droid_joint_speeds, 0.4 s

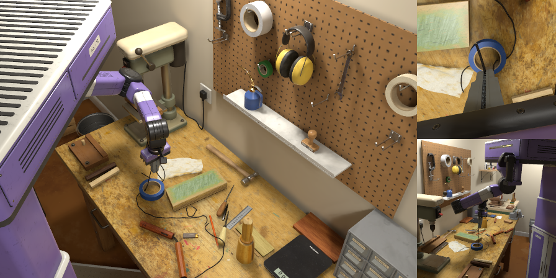R joints 22 64 106 127 116 107 -18, 372 -309 193, 18 17 -97, -71 71 -1, 3. Torso joints 600. Camera -808 -696 1442, 74 10 -67, 13 -99 -1

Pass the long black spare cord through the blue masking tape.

[0.52, 0.78, -0.22, -0.06, -0.85, -0.33, -0.37, 1.00, -0.003]
